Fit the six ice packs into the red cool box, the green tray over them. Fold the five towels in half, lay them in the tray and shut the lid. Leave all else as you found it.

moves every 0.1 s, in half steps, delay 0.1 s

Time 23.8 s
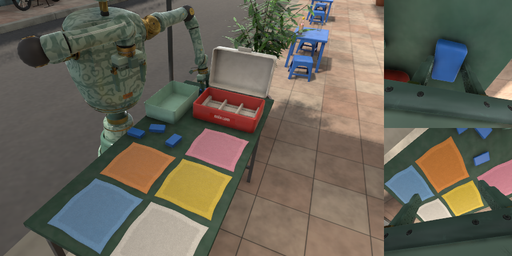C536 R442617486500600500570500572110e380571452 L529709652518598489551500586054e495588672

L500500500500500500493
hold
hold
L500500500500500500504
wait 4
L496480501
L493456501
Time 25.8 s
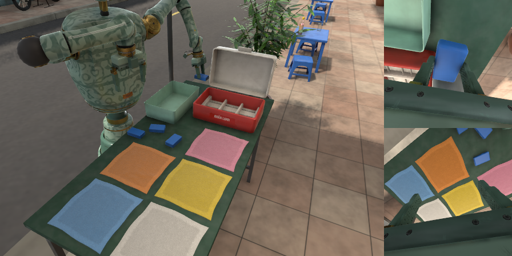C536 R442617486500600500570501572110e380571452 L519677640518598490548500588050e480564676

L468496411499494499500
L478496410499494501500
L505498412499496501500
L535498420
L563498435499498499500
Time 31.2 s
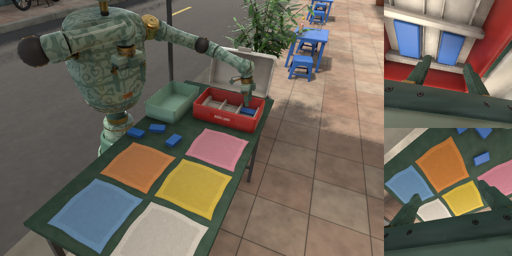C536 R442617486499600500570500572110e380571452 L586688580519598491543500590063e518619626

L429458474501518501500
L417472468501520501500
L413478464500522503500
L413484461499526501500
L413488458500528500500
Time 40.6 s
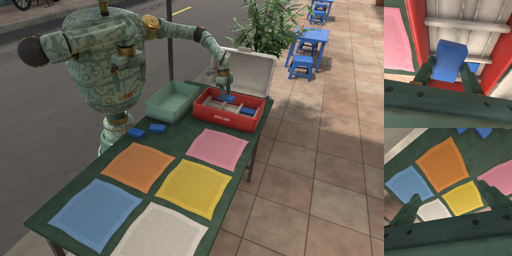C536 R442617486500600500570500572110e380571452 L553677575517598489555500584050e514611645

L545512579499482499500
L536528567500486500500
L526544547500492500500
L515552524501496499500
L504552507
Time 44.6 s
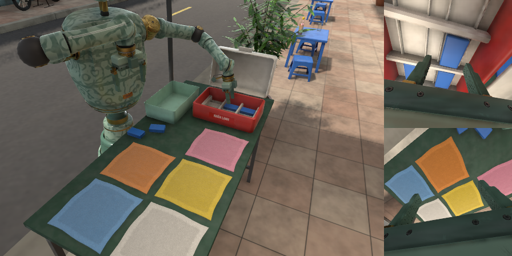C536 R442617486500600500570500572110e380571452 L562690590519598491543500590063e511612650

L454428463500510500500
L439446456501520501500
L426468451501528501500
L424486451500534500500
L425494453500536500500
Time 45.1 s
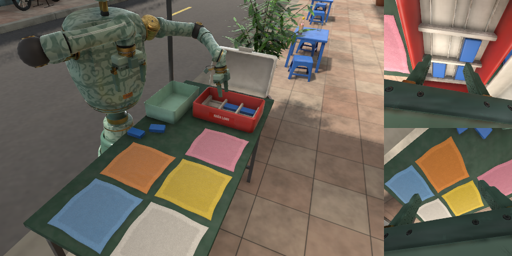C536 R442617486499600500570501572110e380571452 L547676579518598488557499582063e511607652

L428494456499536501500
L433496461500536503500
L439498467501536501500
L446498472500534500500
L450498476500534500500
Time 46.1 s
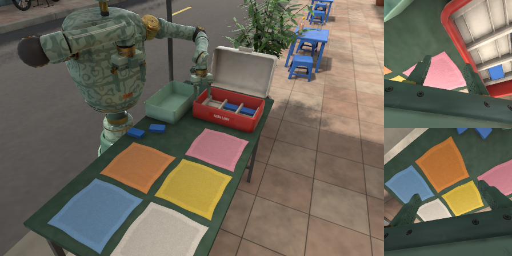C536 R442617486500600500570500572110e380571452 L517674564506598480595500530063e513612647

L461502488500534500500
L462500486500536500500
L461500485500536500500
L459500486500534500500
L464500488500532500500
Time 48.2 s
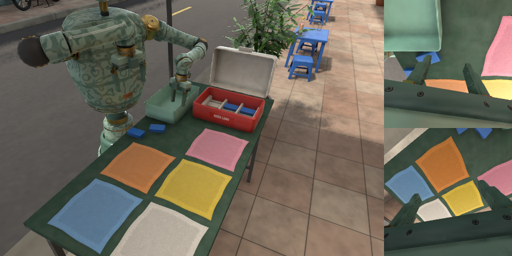C536 R442617486500600500570501572110e380571452 L484676552486598484574500433063e515623630

L461502488500534500500
L461502488500534500500
L462500489500534500500
L462500489500534500500
L461500488500536500500
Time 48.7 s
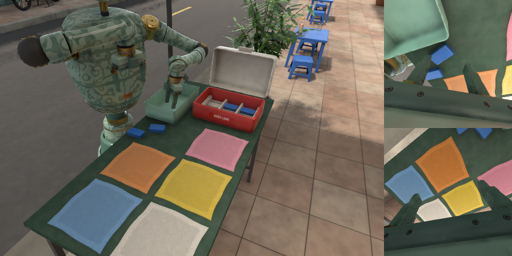C536 R442617486500600500570501572110e380571452 L473676549482598489549499413063e516627621

L461500488500536500500
L461502488500534500500
L462506489500534500500
L465510489500534500500
L471520492501532499500
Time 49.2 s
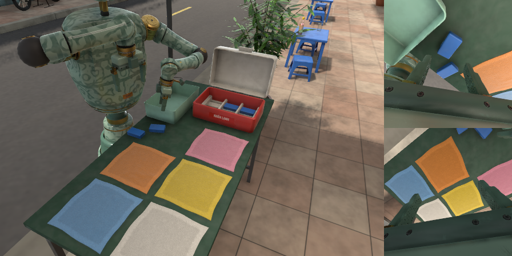C536 R442617486500600500570501572110e380571452 L463677546480598496518499402063e514630609

L475530494500528500500
L482540495500524500500
L486544497500520500500
L492542497500516500500
L493534498500512500500
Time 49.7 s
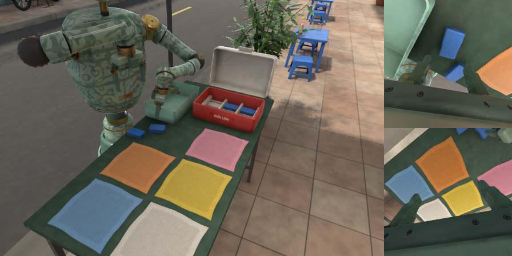C536 R442617486500600500570501572110e380571452 L458687544479598501495500400063e510637604

L494520500
L499506501500502500500
hold
hold
L500518500500500500510
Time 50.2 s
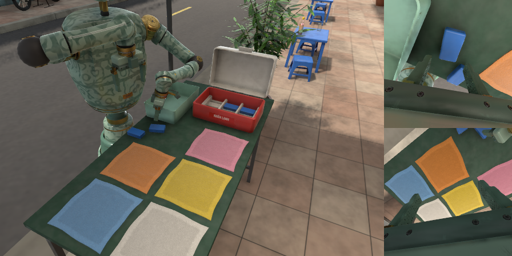C536 R442617486500600500570500572110e380571452 L457690544479598502490500400063e508639604

L501536501
L501548504
L501550504499502499500
L500548503
L500544503
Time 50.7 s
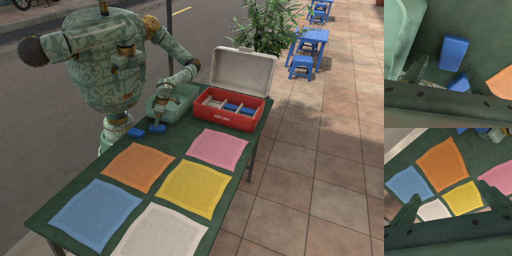C536 R442617486500600500570500572110e380571452 L458701545480598502489500401073e505644606

L500538503
L501528501
L500516500
L500504500
hold
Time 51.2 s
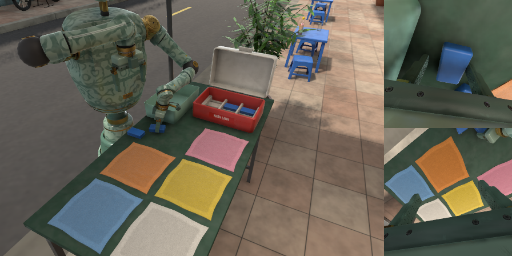C536 R442617486500600500570500572110e380571452 L458709545480598502489500401073e502647608

hold
L500500500500500500493
hold
L499500501500500500493
L499498501
L499498501500500500493
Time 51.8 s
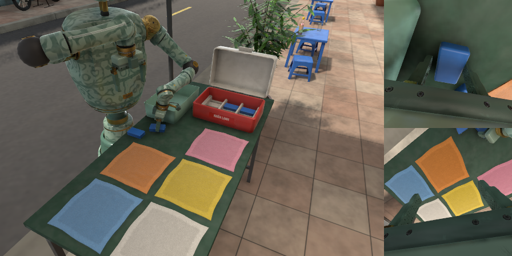C536 R442617486500600500570500572110e380571452 L458709545480598502489500401060e502647608

hold
L500500500500500500493
hold
L500500500500500500493
hold
hold
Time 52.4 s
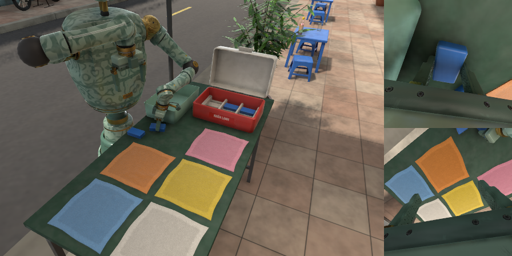C536 R442617486500600500570500572110e380571452 L458709545480598502489500401049e502647608

L500500500500500500504
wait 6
L500480500
L501458499500502500500
L504436499
L503424500e524470488
L504414499501502501500
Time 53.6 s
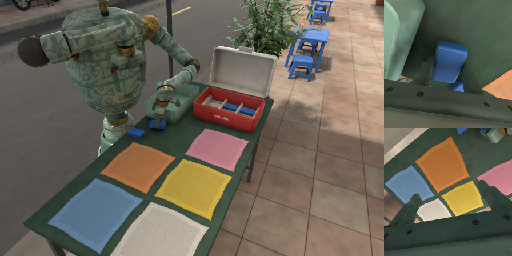C536 R442617486500600500570500572110e380571452 L458701545480598502488500401050e505644607

L506412497
L521416502500504500500
L538428508500506500500
L562456516501506501500
L581482522501508501500
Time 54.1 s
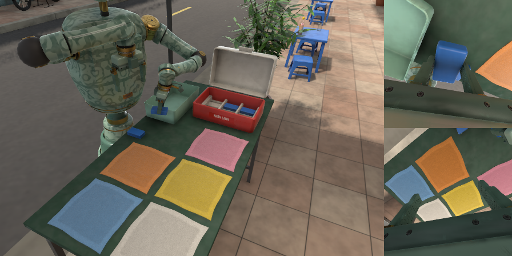C536 R442617486500600500570500572110e380571452 L463679545480598502486499401050e513632605

L590494525500508500500
L590496525500508500500
L587496525501510499500
L588496524501510499500e502486542
L588496524499508499500
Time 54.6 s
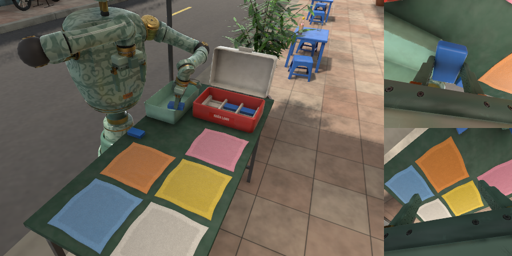C536 R442617486500600500570500572110e380571452 L486677551479598505478500402050e517624618

L588498526499508499500
L590496525501508499500
L588496524501508499500
L588496524500508500500
L588496524500510500500
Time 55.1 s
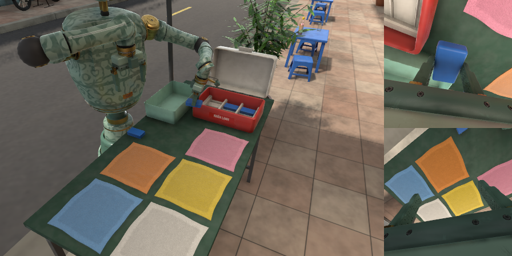C536 R442617486500600500570500572110e380571452 L510676557480598506470500405050e517621627

L588494524500510497500
L587496525500508497500
L587500525499508499500
L587504525500508500500
L584512528501508499500
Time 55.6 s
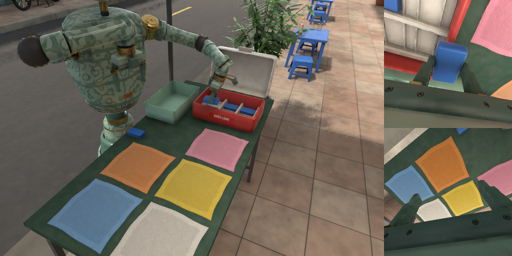C536 R442617486500600500570500572110e380571452 L534676564480598507463499407050e518619627

L577524529500508497500
L562538524500506497500
L542548518
L522552509
L507552502
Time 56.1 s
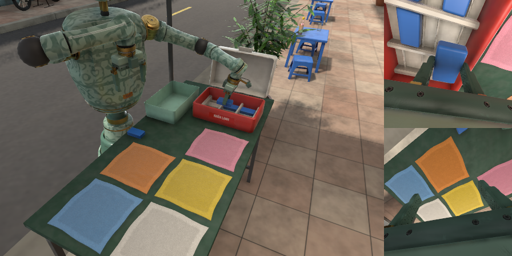C536 R442617486500600500570500572110e380571452 L552684571481598509457500410050e518622622

L499544499
L497532500500502500500
L499516499
L500506500
hold
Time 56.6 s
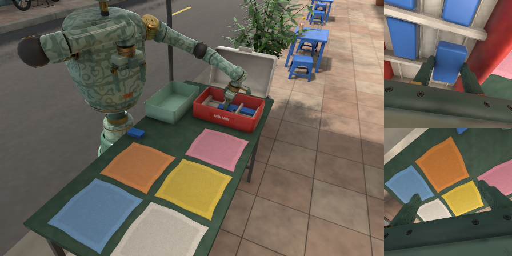C536 R442617486500600500570500572110e380571452 L553694571481598509457500410050e516626619

hold
L503510500
L508524500500502500500
L507530499
L504528499
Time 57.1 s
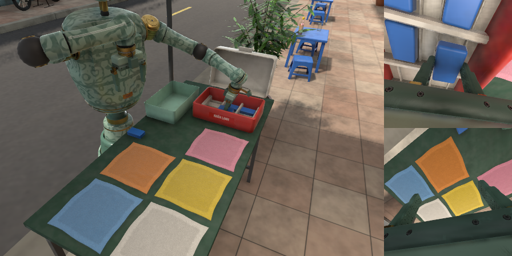C536 R442617486500600500570500572110e380571452 L554697571481598509456500410050e516627617

L501524499
L500520500
L500516500
L500514500
hold
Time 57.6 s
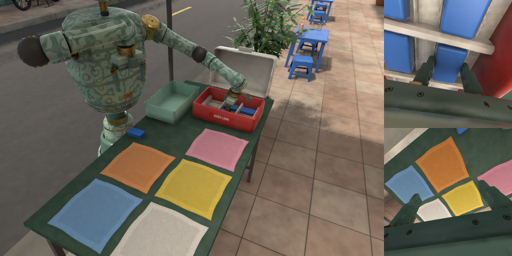C536 R442617486500600500570500572110e380571452 L555703571481598509456500410050e514630614

L500502500
hold
hold
L500500500500500500513
hold
hold
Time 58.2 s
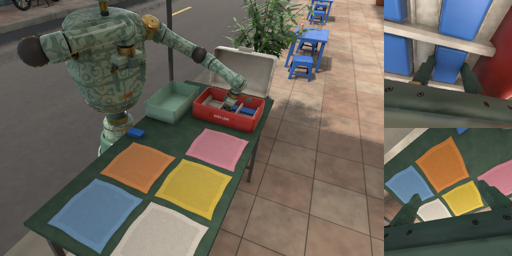C536 R442617486500600500570500572110e380571452 L555705571481598509456500410063e514631613

L499498501
hold
hold
hold
L499480501
L499456501
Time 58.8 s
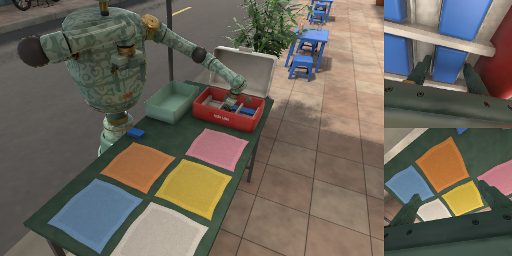C536 R442617486500600500570500572110e380571452 L555704571481598509456500410063e514631613

L500436500
L499424501
L493416498
L482416492
L458436476
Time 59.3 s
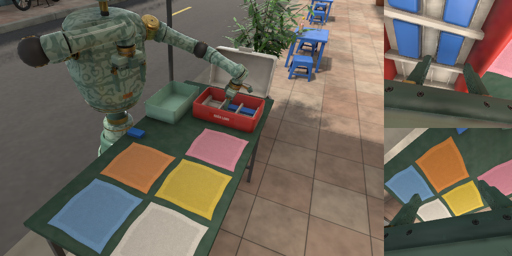C536 R442617486499600500570500572110e380571452 L554688571482598509456500410063e517624620

L436460461
L422478455
L419484455
L415488457
L413490461
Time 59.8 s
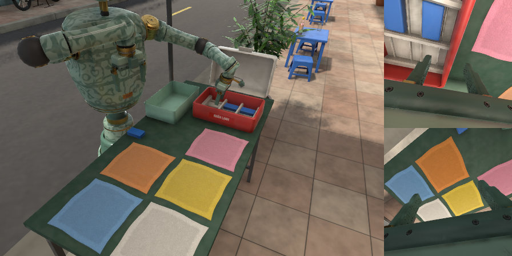C536 R442617486499600500570500572110e380571452 L538677562482598509456500410063e518621622

L412494465
L410498469
L407500472500500500500
L407502478
L409504479
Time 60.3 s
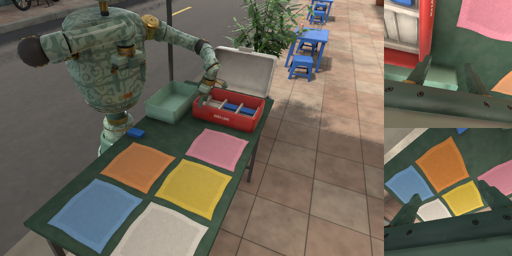C536 R442617486499600500570501572110e380571452 L515676553482598509456500410063e518622620

L409504479
L409504479
L409502479
L407504480
L407504480
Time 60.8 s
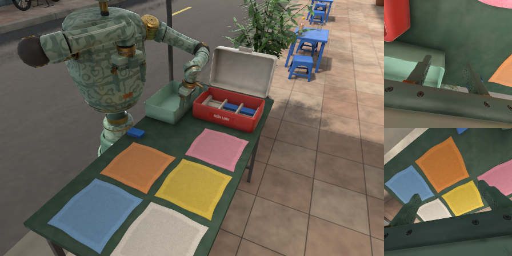C536 R442617486499600500570501572110e380571452 L491677547482598509456500410063e517625613

L409502479
L410502481499498501500
L409502479
L409504479e475522438
L409502479e471522434
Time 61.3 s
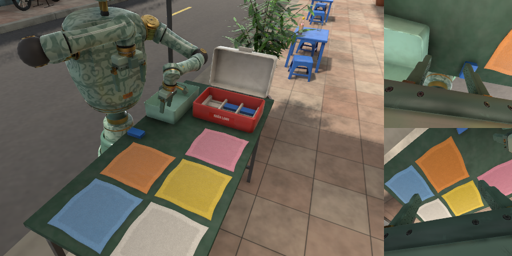C536 R442617486499600500570501572110e380571452 L466678542482598509457500410063e514629599

L410504481e468520434
L410504481e465518434
L413506481e459518437
L424518484e456524451
L439532488
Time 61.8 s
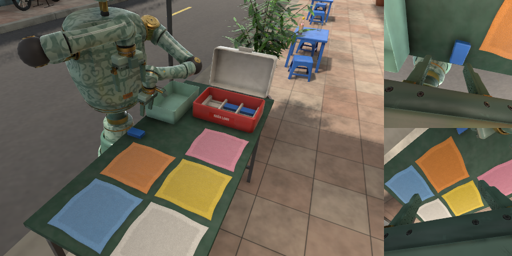C536 R442617486499600500570501572110e380571452 L442679536482598509457500410063e505634581

L458542493
L473544495
L483538497
L487530498
L492516500
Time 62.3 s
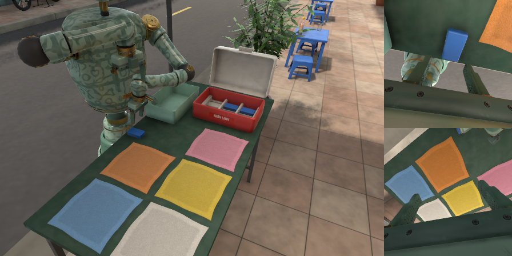C536 R442617486500600500570501572110e380571452 L432689534481598509456500410063e496642577

L497506500
hold
hold
L499516496500500500511
L496534493
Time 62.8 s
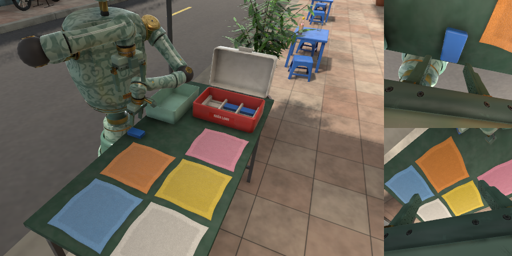C536 R442617486500600500570500572110e380571452 L430692534481598509456500410063e494644578

L495544491
L496546493e476530515
L497544497
L497540500
L500534500
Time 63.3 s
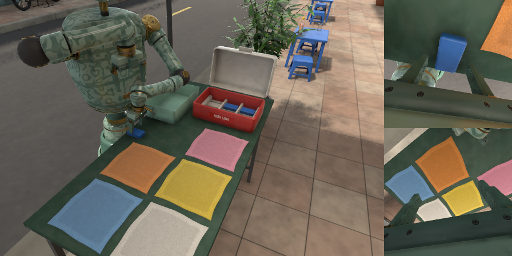C536 R442617486500600500570500572110e380571452 L430703532481598509456500410074e489650580

L500528500
L499516501
hold
L500500500
hold
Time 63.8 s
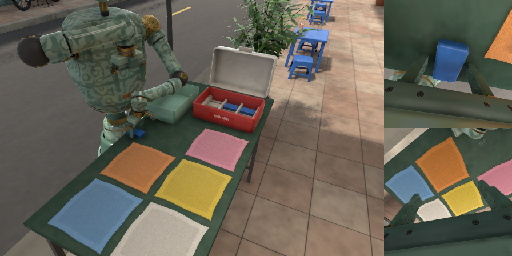C536 R442617486500600500570500572110e380571452 L429709532481598509456500410074e487653582

L501500501500500500493
hold
L499498501500500500493
hold
L500498500500500500493
L500500500
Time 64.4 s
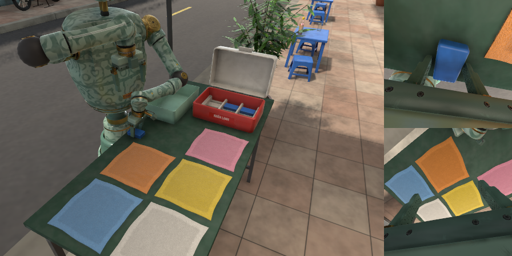C536 R442617486500600500570500572110e380571452 L430709532481598509456500410060e487653582

L500500500500500500493
hold
L499500501500500500493
hold
hold
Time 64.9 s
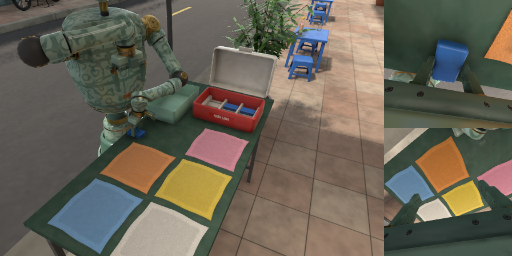C536 R442617486500600500570500572110e380571452 L430709532481598509457500410049e487653582

L499500501500500500504
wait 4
L501478501
L504456502
L508434500
L510422502
L510412505
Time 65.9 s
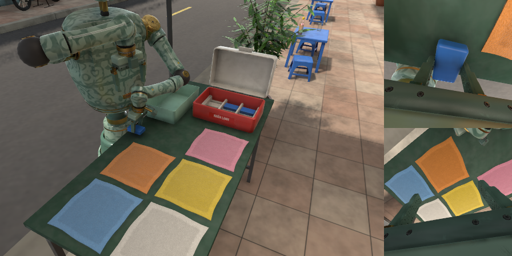C536 R442617486500600500570500572110e380571452 L430701532481598509457500410050e491649580

L514410506e536448477
L529418511e540448493
L549432517e548450513
L570458525e551464542
L584482531e549480564
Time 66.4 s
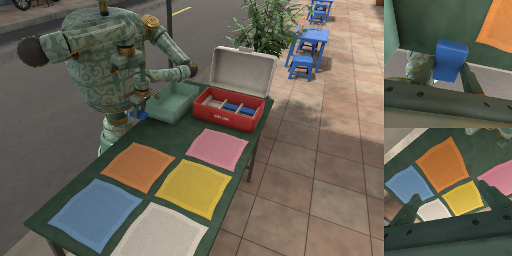C536 R442617486500600500570500572110e380571452 L437679535481598509457500410050e501635578

L590494534
L591498532
L591496532
L590496534
L590496534
